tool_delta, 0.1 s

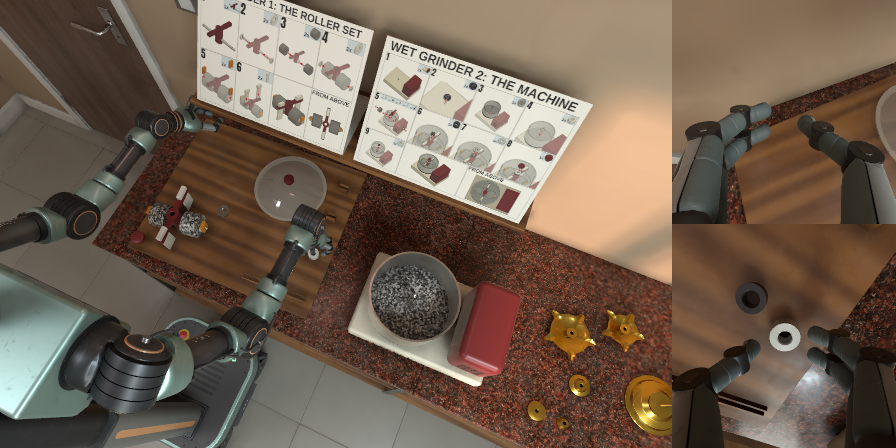R -69 1250 426, 0 100 -1, 99 0 14, 45, tips 0 -32 145, 12 31 146, -12 31 146. L -385 1134 840, 49 63 59, 69 13 -71, 26, tips 0 22 145, 12 -20 146, -12 -21 146. Base. Camera 1300, 0 92 38, 100 0 0

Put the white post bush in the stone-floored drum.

R500500515500500500501t500500500i500500500m500500500 L500500500500500500499t500500500i500500500m500501500 B500500500
